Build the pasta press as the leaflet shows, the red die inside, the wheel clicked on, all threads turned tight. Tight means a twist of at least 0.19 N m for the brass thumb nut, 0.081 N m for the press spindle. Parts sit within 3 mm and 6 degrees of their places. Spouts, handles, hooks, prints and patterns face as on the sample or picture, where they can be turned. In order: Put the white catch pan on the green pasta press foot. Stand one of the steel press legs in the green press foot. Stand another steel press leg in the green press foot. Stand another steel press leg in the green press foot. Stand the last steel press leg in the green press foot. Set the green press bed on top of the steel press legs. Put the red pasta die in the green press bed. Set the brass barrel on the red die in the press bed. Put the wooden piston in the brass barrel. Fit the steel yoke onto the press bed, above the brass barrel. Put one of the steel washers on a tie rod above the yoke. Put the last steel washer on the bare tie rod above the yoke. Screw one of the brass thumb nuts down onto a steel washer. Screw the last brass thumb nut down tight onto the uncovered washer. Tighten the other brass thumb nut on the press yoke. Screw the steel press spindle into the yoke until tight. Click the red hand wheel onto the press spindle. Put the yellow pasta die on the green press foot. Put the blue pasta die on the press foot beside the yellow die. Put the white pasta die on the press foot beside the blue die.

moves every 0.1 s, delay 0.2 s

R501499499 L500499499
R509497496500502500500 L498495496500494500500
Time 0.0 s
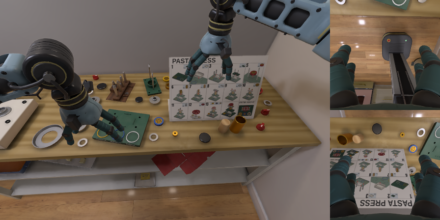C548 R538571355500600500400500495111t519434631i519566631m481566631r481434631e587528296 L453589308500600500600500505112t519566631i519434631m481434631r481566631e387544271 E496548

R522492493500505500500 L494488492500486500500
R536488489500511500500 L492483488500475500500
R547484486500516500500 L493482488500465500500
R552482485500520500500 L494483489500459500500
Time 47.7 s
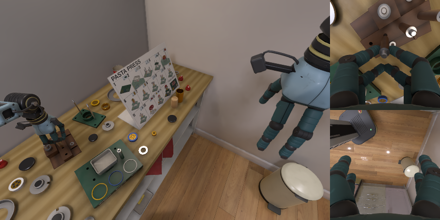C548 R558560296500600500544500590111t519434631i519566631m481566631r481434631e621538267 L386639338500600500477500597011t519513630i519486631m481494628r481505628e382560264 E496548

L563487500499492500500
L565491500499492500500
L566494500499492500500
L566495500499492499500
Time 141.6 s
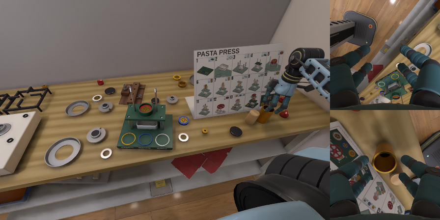C546 R622615367500600500468500405053t519465631i519535631m481534631r481466631e612563291 L419561257500600500426500568049t519533631i519467631m481467631r481533631e380539200 E471546

R500515498
R500507498
hold
hold
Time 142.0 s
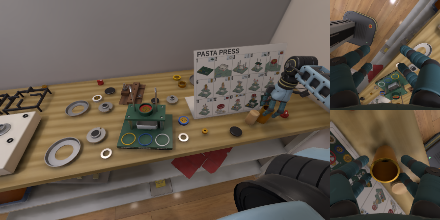C546 R622622367500600500468501405053t519465631i519535631m481534631r481466631e612563291 L419561257500600500427500568049t519533631i519467631m481467631r481533631e380539200 E471546

Rt500506500i500494500m500495500r500505500
Rt500510500i500490500
Rt500505500i500495500m500495500r500505500
Rt500505500i500495500m500495500r500505500
Rt500503500i500496500m500495500r500505500
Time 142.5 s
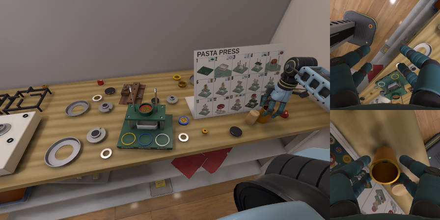C546 R622622367500600501468501405040t519472631i519529631m481531631r481469631e612564291 L419561257500600500426500568049t519533631i519467631m481467631r481533631e380539200 E471546

Rt500501500i500498500m500498500r500502500
Rt500507498i500489497m500489497r500511497
Rt500514496i500478493m500478493r500521494
Rt500517494i500474490m500474490r500526491
Rt500513496i500480493m500480493r500520493
Rt500510497i500484495m500484495r500516495
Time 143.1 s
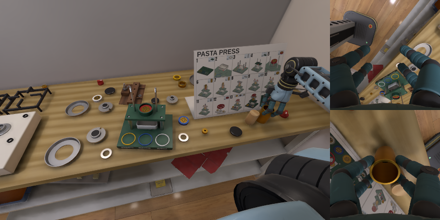C546 R622622367500600501468501405032t519476630i519524631m481525631r481475631e612564291 L419561257500600500427500568049t519533631i519467631m481467631r481533631e380539200 E471546

Rt500508498i500485496m500486496r500514496
Ri500486496m500487496r500513496
hold
Ri500487496
Rt499508498
hold
R499498498
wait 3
R499496499 L499498498
R500491499e499491502 L499493498e500493500
R500483499e499483502 L499486498e500485500
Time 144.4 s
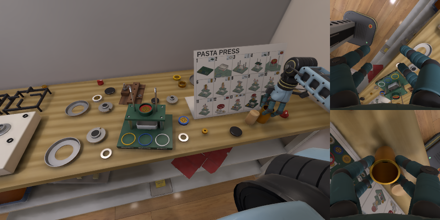C546 R622622367500600500468501405032t519476630i519525631m481525631r481475631e612564291 L418561257500600500426500568049t519533631i519467631m481467631r481533631e380539200 E471546

R499475499e500474501 L500478498e500476500
R499467498t500510498i500484495m500484496r500516496e500473501 L500471498e500472502
R499463498t500511497i500481494m500482495r500518495e500472501 L500466498e500470503
R500465498t500512496i500480493m500481494r500519494e500472501 L499468498e500471502
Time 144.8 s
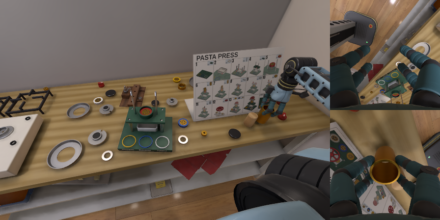C546 R622622367500600500468501405032t519476630i519525631m481525631r481475631e612563291 L419561257500600500426500568049t519533631i519467631m481467631r481533631e380539200 E471546

R499468498e500472501 L499471498e500472501
R499471498t500511497i500481494m500482494r500518494e500472501 L499474498e500473500
R499471498e500472501 L499473498e500473501
R500471498e499472502 L499473498e500473501
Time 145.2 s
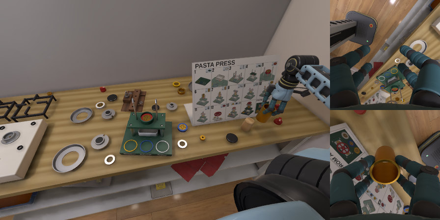C546 R622620367500600501468501405032t519476630i519524631m481525631r481475631e612564290 L418559257500600500426500568049t519533631i519467631m481467631r481533631e380538200 E471546

R500470499e499472502 L499472498e500472501
R500470499e499471502 L499473498e500472500
R499474498t499510497i500482494m500483495r500517495e500471501 L500477498e500473499
R499480498e500475501 L500483498e500478498
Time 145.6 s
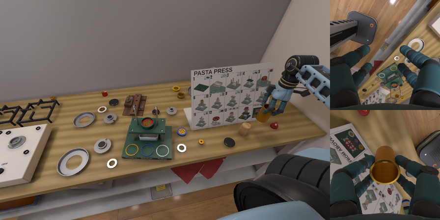C546 R622620367500600500468501405032t519476630i519524631m481525631r481475631e612564291 L418559257500600500427500568049t519533631i519467631m481467631r481533631e380538200 E471546

hold
L499496498
Rt500511497i501481494m501482494r501518494
hold
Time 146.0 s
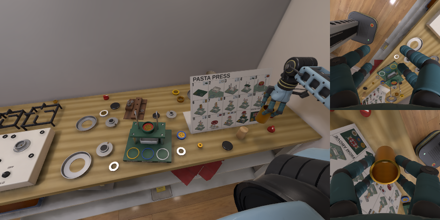C546 R622622367500600501468501405032t519476630i519524631m481525631r481475631e612563291 L419561257500600500427500568049t519533631i519467631m481467631r481533631e380539200 E471546

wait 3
Re499504501
Re497512501
Re496516502
Re495519502
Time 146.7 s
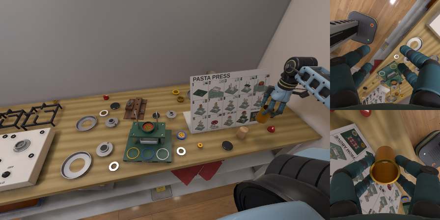C546 R622622367500600500468501405032t519476630i519524631m481525631r481475631e612565290 L419561257500600500426500568049t519533631i519467631m481467631r481533631e380539200 E471546

Re494520503
Re492522504
R496497498e492520504
R483493497e495513501
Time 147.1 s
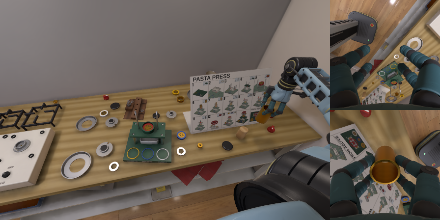C546 R622622367500600501468501405032t519476630i519524631m481525631r481475631e610572291 L418561257500600500426500568049t519533631i519467631m481467631r481533631e380539200 E471546

R468488496500499500500
R452482495500498500500
R443480493500497500500
R438478493500496500500e496505504
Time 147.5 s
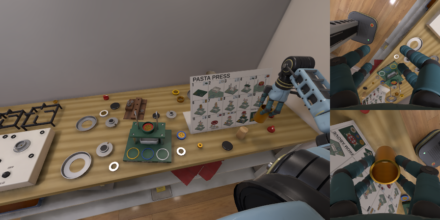C546 R616620367500600501469501405032t519476630i519524631m481525631r481475631e609577290 L418561257500600500427500568049t519533631i519467631m481467631r481533631e380539199 E471546

R437478493500496501500i501482493m501483494r501518494
R437478494500496501500i501482493m501483494r501518494
R437478493499496501500i501482494m501483495r501518495
R437478493499496501500t499511497i501481494m501482495r501518494
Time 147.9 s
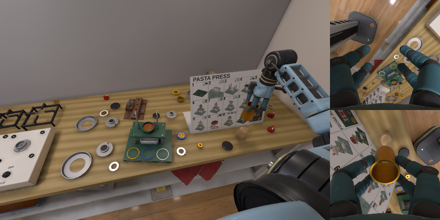C546 R595613365501600501473501404032t519476630i519524630m481525631r481475631e608577292 L419561257500600500426500568049t519533631i519467631m481467631r481533631e380539200 E471546

R437478493500496501500i501480493m501481494r501519494
R438479493500496501500e496467521
R439479493e490478523
R441480492499497501500e479500527
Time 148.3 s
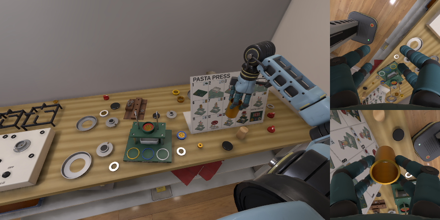C546 R574607364502600501478501403032t519476630i519524630m481525631r481475631e607569299 L419561257500600500426500568049t519533631i519467631m481467631r481533631e380539200 E471546

R439479493500497502500t500512497i501480494m501481494r501519494
R437478494500496501500i501480494m501481494r501519494e460519535
R436477494500496501500i501480494m501481494r501519494e461507534
R436477494500496500500t499511497i501481493m501481494r501519494e464492532
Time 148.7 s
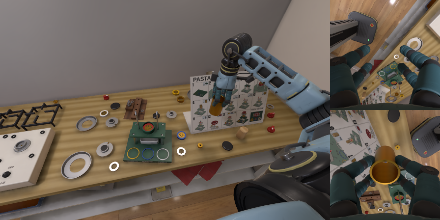C546 R553600362501600500481501402032t519476630i519524630m481525631r481475631e598572309 L419561257500600500426500568049t519533631i519467631m481467631r481533631e380539200 E471546

R437477493500496501500i501481494m501482495r501518494e464484530
R438477493500496501500t499510497i501482494m501483495r501517494e462481528
R438478493500496501500i501482494m501483495r501517494e459481526
R438478494500496501500i501483494m501483495r501517495e455480524
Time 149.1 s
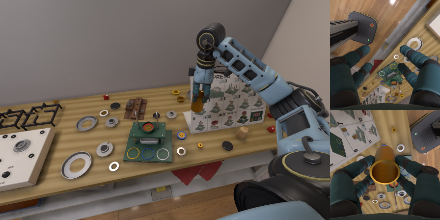C546 R531593361502600500486500401032t519476630i519524631m481525631r481475631e585568320 L419561257500600500426500568049t519533631i519467631m481467631r481533631e380539199 E471546

R438479494501496501500i501482494m501483495r501517495e453480521
R438479494501497501500i501482494m501483495r501517495e451481517
R438480494501497501500t500511497i501482493m501482494r501518494e447481514
R439483494500497501500i501482493m501482494r501518494e444484510
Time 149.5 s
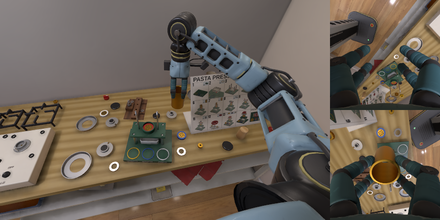C546 R510586359502600500491501400032t518476630i519524631m481525631r481475631e569561327 L419561257500600500426500568049t519533631i519467631m481467631r481533631e380539199 E471546

R441488494500496501500i501482494m501482494r501518494e447488505
R452500494i501481494m501482494r501518494e458493502
R466510495500498501500i501481494m501482494r501519494e472498500
R482512497i501481494m501482494r501519494e488500499
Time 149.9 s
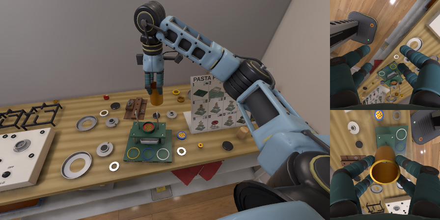C546 R489582358502600500495501400032t519476630i519524630m481525631r481475631e551556330 L419561257500600500426500568049t519533631i519467631m481467631r481533631e381539199 E471546

Ri501481494m501482494r501518494
Ri501481494m501482494r501518494
Ri501481494m501482494r501518494
Ri501481494m501482494r501518494
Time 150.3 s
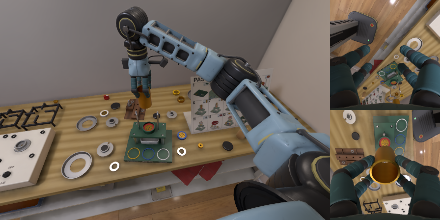C546 R482586357502600500496500400032t519476630i519524630m481525631r481475631e549557330 L419562257500600500426500568049t519533631i519467631m481467631r481533631e381539199 E471546

Ri501481494m501482495r501518494
Ri501481494m501482495r501518494
Ri501481494m501482494r501518494
R502499499i501481494m501482494r501518494
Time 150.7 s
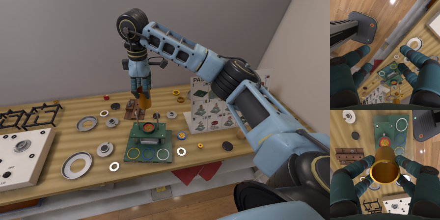C546 R482586357501600500496501400032t519476630i519524630m481525631r481475631e549557330 L419562257500600500426500568049t519533631i519467631m481467631r481533631e381539199 E471546

Ri501481494m501482494r501518494
Ri501481494m501482494r501518494
Ri501481494m501482494r501518494
Ri501481494m501482494r501518494
R502498499i501481494m501482494r501518494
R502500499i501481494m501482494r501518494e499501500 L501501499e500504502
R502505499i501481494m501482494r501518494e499506500 L501506499e500509502
R501512499i501481494m501482494r501518494e498514500 L501514499e500516502
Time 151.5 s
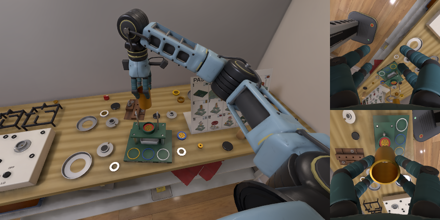C546 R483586358501600500496500400032t519476630i519524630m481525631r481475631e549557330 L419562257500600500426500568049t519533631i519467631m481467631r481533631e381539199 E471546

R501520499i501481494m501482494r501518494e498522500 L501522499e500523502
R501528499i501481494m501482494r501518494e499528500 L501529499e499528501
R501531499i501481494m501482494r501518494e500529500 L501532499e499529500
R501527499i501481494m502482494r501518494e499526500 L501528498e500526500
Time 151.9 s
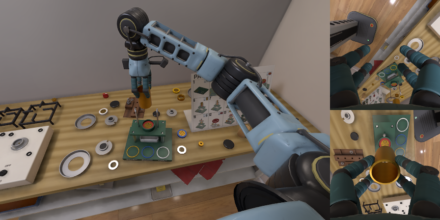C546 R483586358501600500496500400032t519476630i519524630m481525631r481475631e549557330 L419562257500600500427500568049t519533631i519467631m481467631r481533631e380539199 E471546

R501525499i501481494m502482494r502518494e499525500 L501526498e500525500
R501522498i502481494m502482494r502518494e498524500 L501523498e500524501
R501522498i502481494m502482494r502518494e499523500 L501523499e500524501
R501522499i502481494m502482494r502518494e498524500 L501524499e500525502
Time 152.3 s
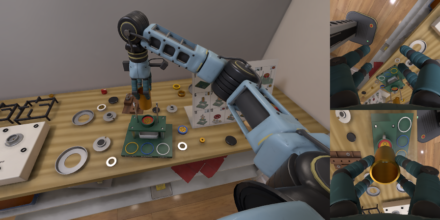C546 R482587358501600500496500400032t519476630i519524630m481525631r481475631e549558330 L419563257500600500427500568049t519533631i519467631m481467631r481533631e380540199 E471546

R501523499i502481494m502482494r502518494e499524500 L501524499e500525502
R501523499i502481494m502482494r502518494e498525500 L501524499e500525501
R501523499i502481494m502482494r502518494e498525500 L501524499e500525502
R501519499i502481494m502482494r502518494e498523500 L501521499e500524502
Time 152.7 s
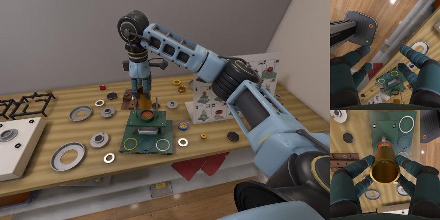C546 R482587358501600500496500400032t519476630i519524630m481525631r481475631e549557330 L419563257500600500426500568049t519533631i519467631m481467631r481533631e380539199 E471546

R501512499i502481494m502482494r502518494e497517500 L501514499e500518503
Ri502481494m502482494r502518494
Ri502481494m502482494r502518494
Ri502481494m502482494r502518494 L502500498
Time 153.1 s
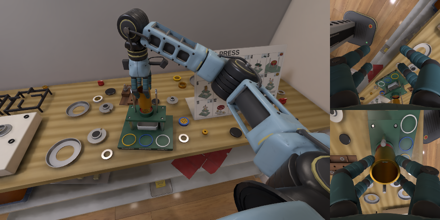C546 R483585358501600500496500400032t519476630i519524630m481525631r481475631e549556330 L419561257500600500426500568049t519533631i519467631m481467631r481533631e381539199 E471546

Ri502481494m502482494r502518494
Ri502481494m502482494r502518494
R501499499i502481494m502482494r502518494
R501502500499500500500i502481494m502482494r502518494
R502509503495500501500i502481494m502482494r502518494e500499500
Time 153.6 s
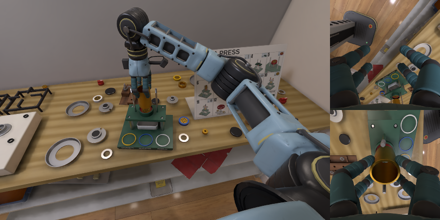C546 R482585358501600500496500400032t519476630i519524630m481525631r481475631e548557330 L419561257500600500426500568049t519533631i519467631m481467631r481533631e380539199 E471546

R502513506491500501500i502481494m502482494r502518494e497497500
R502512508489500501500i502481494m502482494r502518494e495492500
R501508507490500501500i502481494m502482494r502518494e492491501
R501504504i502481494m502482494r502518494e495493500
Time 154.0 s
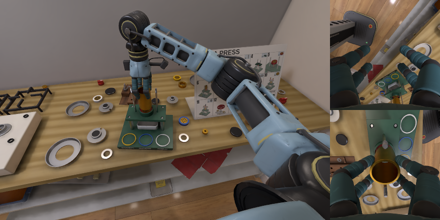C546 R483589359501600494496494400032t519476630i519524630m481525631r481475631e548556330 L419561257500600500426500568049t519533631i519467631m481467631r481533631e380539200 E471546

R501502501497500500500i502481494m502482494r502518494e497495500
R501501500i502481494m502482494r502518494e499494500 Le500499500
Ri502481494m502482494r502518494e500494499
R501501500i502481494m502482494r502518494
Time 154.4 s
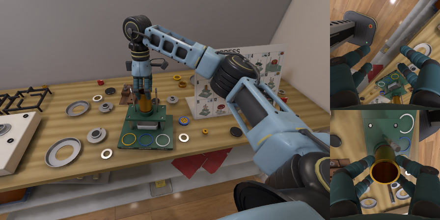C546 R483591361500599486496486401032t519476630i519524630m481525631r481475631e547554330 L419561257500600500426500568049t519533631i519467631m481467631r481533631e381539199 E471546

R501500499502500500500i502481494m502482494r502518494
R501500496506500500500i502481494m502482494r502518494
R501500492510500500500i502481494m502482494r502518494
R501500490512500500500i502482494m502482494r502518494
